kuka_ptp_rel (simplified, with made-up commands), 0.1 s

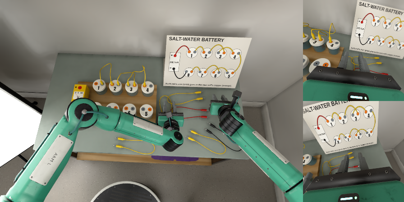R joints 97 60 -111 104 -137 40 64, 719 -339 223, 77 10 -63, 13 -99 0, 30. L joints 88 -9 -118 82 -152 89 121, 666 -127 159, 90 18 -39, 19 -98 0, 31. Torso joints 641. Base. Camera 302 -109 1062, 37 7 -93, 21 -98 1

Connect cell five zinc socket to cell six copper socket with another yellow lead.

R: PTP_REL {A1 -0.01, A2 -0.07, A3 -0.01, A4 -0.08, A5 0.03, A6 -0.01, A7 -0.01}
L: PTP_REL {A1 -0.02, A2 0.02, A3 -0.01, A4 -0.05, A5 0.00, A6 -0.06, A7 -0.02}
SET_base({forward -1.2, left -1.8, turn_left -0.35})
